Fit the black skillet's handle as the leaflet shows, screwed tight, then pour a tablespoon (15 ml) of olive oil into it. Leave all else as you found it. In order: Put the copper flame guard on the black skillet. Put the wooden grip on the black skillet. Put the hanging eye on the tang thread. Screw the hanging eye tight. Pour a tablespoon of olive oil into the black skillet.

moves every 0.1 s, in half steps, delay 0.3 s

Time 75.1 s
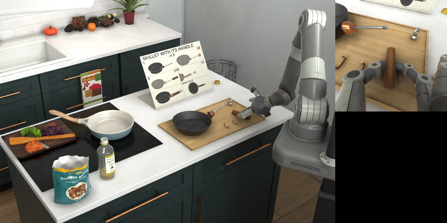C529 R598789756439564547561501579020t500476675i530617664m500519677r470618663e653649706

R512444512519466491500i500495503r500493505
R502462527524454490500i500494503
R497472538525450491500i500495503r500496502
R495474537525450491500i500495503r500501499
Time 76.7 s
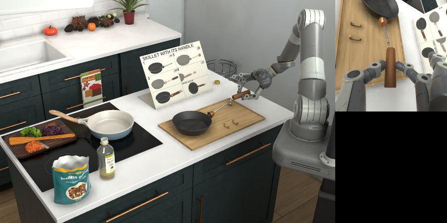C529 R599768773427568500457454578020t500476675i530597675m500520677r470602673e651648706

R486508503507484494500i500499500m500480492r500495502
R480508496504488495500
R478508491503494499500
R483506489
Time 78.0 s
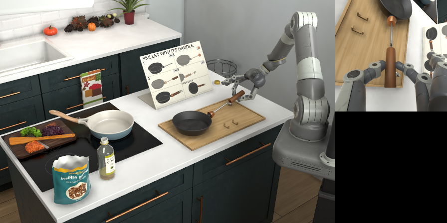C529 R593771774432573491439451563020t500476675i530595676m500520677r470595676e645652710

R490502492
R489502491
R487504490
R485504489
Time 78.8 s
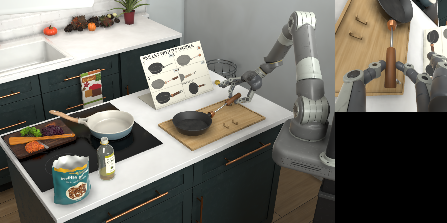C529 R588773771432572490439451563020t500476675i530595676m500520677r470595676e643652710

R469510476e494496498
R465510475
R467510475
R465510475
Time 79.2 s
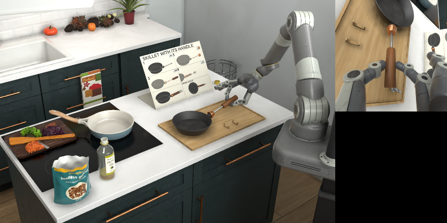C529 R582775766432572490439451563020t500476675i530595676m500520677r470595676e641651709

R469510476
R472510478
R476508484
R483504489
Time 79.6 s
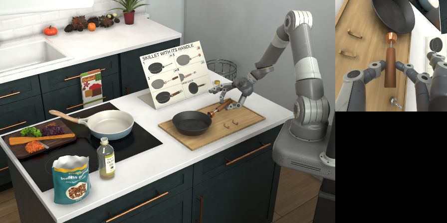C529 R574778761432572490439451563020t500476675i530595676m500520677r470595676e639650708

R489504491
hold
R499500497
hold
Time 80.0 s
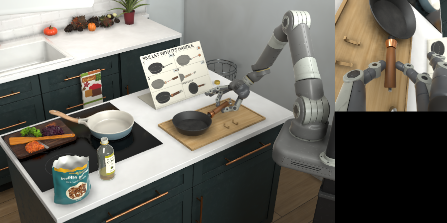C529 R570779758432572490439451563020t500476675i530595676m500520677r470595676e636650708

R498500499
Rt500510497m500485494
Rt500503499m500495498
Rt500499500m500501500
Rt500498500m500502500
Rt500497500m500503500
Rt500496500m500504500
Rt500491500i500514493m500509500r500514493
Rt500494500i500520489r500520489
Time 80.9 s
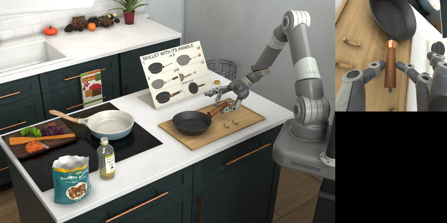C529 R569779757432572490439451563024t500474675i530595676m500522678r470595676e636650708

R502500501i500522486r500522486
Ri500515489r500516489
R502496501i500511492r500511492
R506478500r500506495
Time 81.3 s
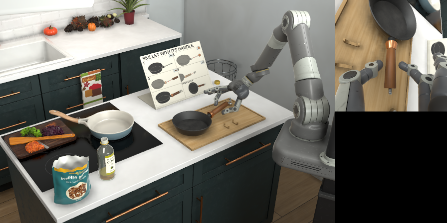C529 R569779757432572490439451563039t500467675i530610668m500530678r470610668e636650708

R511458500i500504497
R515440500i500502498r500503497
R518428503e514464460
R516432502
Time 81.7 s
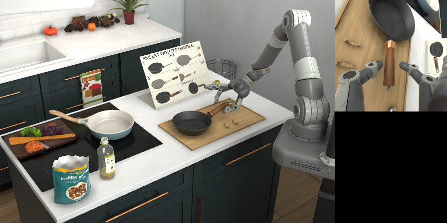C529 R570776757432572490439451563041t500467675i530623658m500531678r470622660e636649707

R514444502
R506470500i500503497
R502492501i500503497
hold
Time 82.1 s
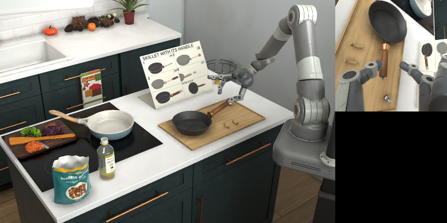C529 R574762757432573491439451563041t500467675i530621661m500531678r470622660e639641698

Ri500503497
Rt500499501i500505496m500501501
Rt500491504m500509503
Rt500472506m500527505
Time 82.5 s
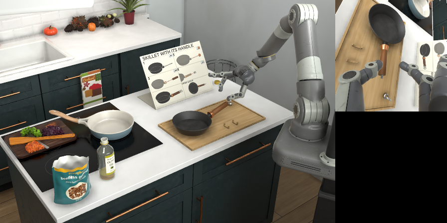C529 R575759758432572490439451563041t500467675i530619662m500531678r470622659e639639696

Rt500454503i500504496m500543502
Rt500450497m500544498
Rt500466495i500503497m500533495
Rt500483496i500503497m500519496
Rt500491497
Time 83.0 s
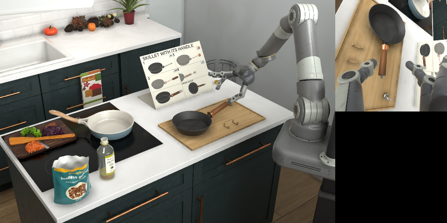C529 R575759758432572490439451563089t500444682i530622659m500556683r470622659e639640696

Rt500493497
R500500504501500498500t500501499m500496500r500503497
R506508522504500486500t500510499m500488500
R513520542507498473500t500512500m500488500
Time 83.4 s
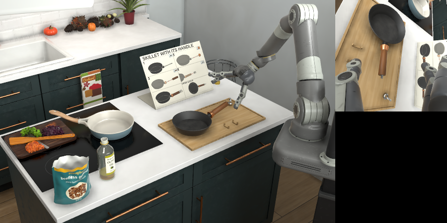C529 R575759758432572490439451563152t500411677i530621660m500590678r470622659e639640696

R518530560510498461500t500511499m500489499r500503497
R522534572511498453500t500508500m500489500
R521534574511496453500t500507500m500489500
R518532570513496453500t500506500m500488500e431536519
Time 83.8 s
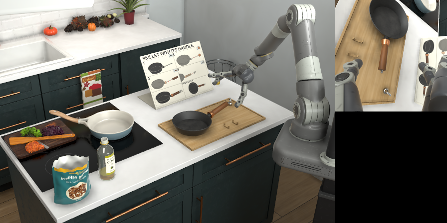C529 R576762763440579492434456561139t500417676i530621661m500580679r470622660e635640697

R517530563511498457500t500506500m500488500e428538516
R516526556509498463500t500507500m500488500e418540509
R513522547509498467500t500508499m500488500e420540504
R509518536509498473500t500509499m500488500e435538501
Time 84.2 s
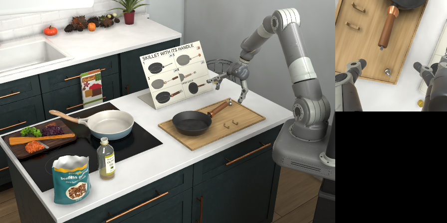C529 R582770778470595497421477556117t500426676i530620661m500566678r470621660e621647701

R505510519504498484500t500509500m500488496e460524498
R501502507t500509500m500488490
Rt500510500m500487483
Rt500510500m500489486
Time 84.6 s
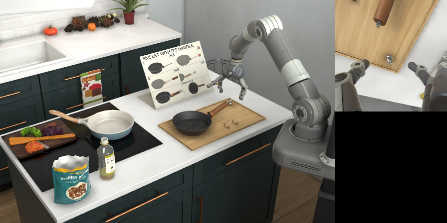C529 R585775789493600502416493554094t500435676i530620661m500552678r470621660e606656704

Rt500510500m500497493
R502500501t500511493m500497498
Rt500512488m500498499
Rt500512484
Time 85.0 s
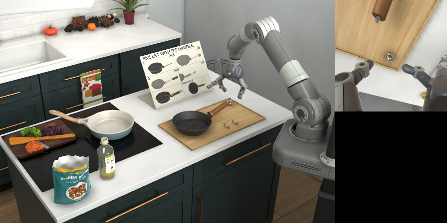C529 R586775790496600503416495554066t500445676i530620661m500535663r470621660e604657704

Rt500510489m500498499
Rt500504500i500503498m500494498r500502498
Rt500498502i500504496m500500501r500504496
Rt500500497m500501500r500504496
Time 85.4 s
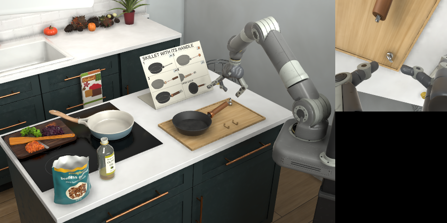C529 R586775790496600503416495554049t500460666i530620661m500532660r470621660e604657704

R501504498t500501495m500503501
R501524498t500502497m500501500e486512503
R502542501500502500500t500501501i500498502m500495498r500503497e478524506
R501548503t500502500i500501500m500501500r500505496
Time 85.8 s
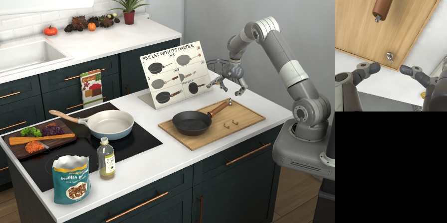C529 R586775790496600503416495554043t500463662i530623658m500530660r470620661e604657704

R500544500t500501499i500499501m500497499r500504496
R502538501502500501500t500501499i500501499m500503501r500505495
R500532500r500505496
R500528500i500504496
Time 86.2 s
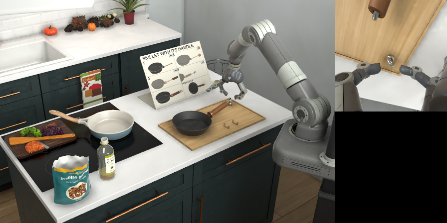C529 R586783790496600502416495555040t500465659i530624658m500529659r470620661e601662705

R498524499
R498520499
R498516499i500503497
R502508501
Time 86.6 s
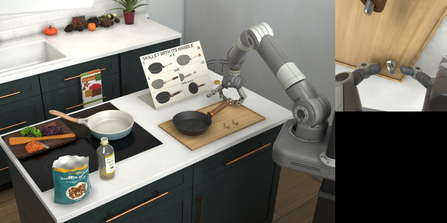C529 R586791790495600503417495555042t500466658i530622660m500531660r470622660e599665707

hold
hold
Ri500503497
Rt500506500i500504497m500495500r500501499
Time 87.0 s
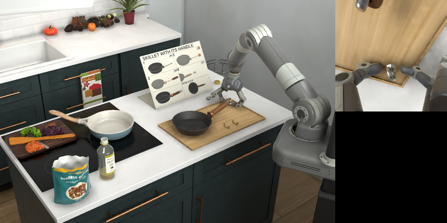C529 R586794790496600503416495555042t500466658i530621660m500531660r470623658e599667708

Rt500513500m500488500
Rm500488500
Rt500500499m500498499
Rt500503498i500497503m500493496r500499500
Rt500507496i500493506m500487493r500496503
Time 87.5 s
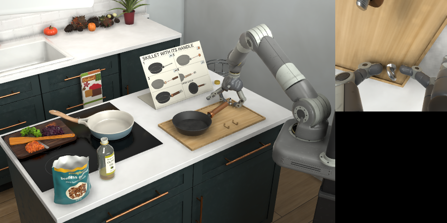C529 R586794790496600503417495555033t500471658i530623659m500527660r470623659e599667708

R501496498t500512495i500493506m500482491r500493505
R499478497t500510495i500492506r500494505
R499460497498500504500t500512495i500492506m500484493r500496503
R502446494494498515500t500511495i500492506m500485494r500498501e544464499
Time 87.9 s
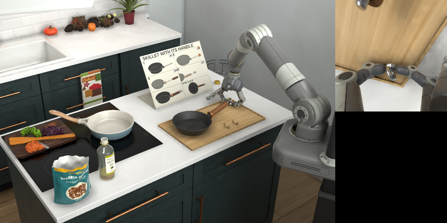C529 R586794790495600503417494555019t500476657i530622660m500519657r470618663e599667708

R506446490488496530500i500492505m500486494r500498501
R509464484484494543500t500509496i500492505m500488494r500497502
R507484479480492552500t500507496i500494504m500490495r500495503
R507492479480492554500t500505497i500493504m500492496r500495503
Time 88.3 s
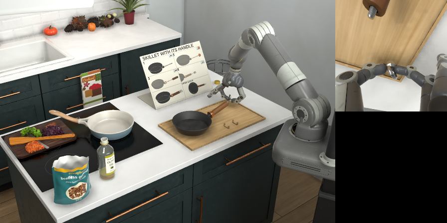C529 R586786789491600501416491554016t500478657i530612667m500518658r470610669e603662707

R508494482480492554500t500504498i500495503m500493497r500497502
R506492481482492553500i500498501m500495498r500497501
R506492481482492549500t500503498i500498501
R506494481482490542500m500496498
